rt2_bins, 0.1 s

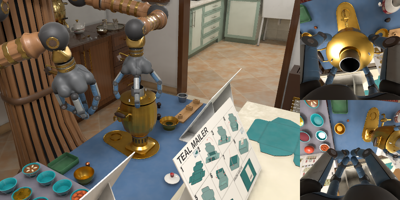R 642 -316 1040, 0 26 -96, 72 67 18, 13, tips 0 -16 179, 17 0 179, 0 17 179, -16 0 179. L 643 -11 976, 0 0 -100, -56 83 0, 150, tips 0 86 180, 86 1 179, 0 -84 179, -83 1 179. Base. Camera 1306 -900 1504, -50 74 -45, 83 55 -2

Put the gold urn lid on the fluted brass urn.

0 128 128 128 128 128 128 238 128 128 128 128 128 128 128 128 128 128 128 128 128 128 127 128 128 128 79 128 128 128 128 128 128 128 128 128 128 128 128 128 128 128
